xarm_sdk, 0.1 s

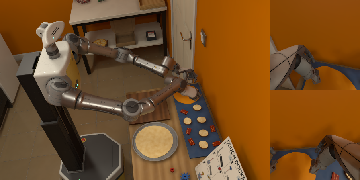R 845 -45 73, 17 38 -91, 88 -47 -2, 13, tips 16 30 122, 18 71 124, 7 47 80, -11 44 71. L 873 99 47, 28 -56 -78, -88 -47 2, 14, tips 16 -30 122, 18 -72 124, 7 -47 80, -11 -44 71. Base. Camera 554 -1209 1330, -5 71 -70, 99 -5 -12
right.set_servo_cartesian([844.9, -45.1, 73.3, -178.5, -24.4, 61.5])
right.set_gripper_position(110)
right.move_thumb(16.3, 29.6, 121.8)
right.move_index(17.7, 71.5, 123.7)
right.move_middle(6.9, 46.9, 80.5)
right.move_ring(-11.0, 44.0, 70.8)
left.set_servo_cartesian([872.9, 98.8, 46.6, 178.3, -38.4, -60.8])
left.set_gripper_position(111)
left.move_thumb(16.2, -29.7, 122.3)
left.move_index(17.9, -71.9, 123.6)
left.move_middle(6.8, -47.0, 80.4)
left.move_ring(-10.9, -43.5, 71.4)
base.move(0.0, 0.0, 0.0)

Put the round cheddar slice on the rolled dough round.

right.set_servo_cartesian([869.6, -25.5, 53.5, -179.1, -24.8, 61.4])
right.set_gripper_position(111)
right.move_thumb(16.2, 29.6, 121.7)
right.move_index(17.4, 71.4, 123.7)
right.move_middle(6.0, 47.0, 80.2)
right.move_ring(-11.0, 43.5, 71.2)
left.set_servo_cartesian([872.7, 98.3, 46.8, 178.3, -38.4, -60.9])
left.set_gripper_position(109)
left.move_thumb(16.2, -30.1, 122.8)
left.move_index(17.6, -71.4, 123.6)
left.move_middle(6.1, -47.0, 80.1)
left.move_ring(-10.9, -43.5, 72.1)
base.move(0.0, 0.1, 0.0)
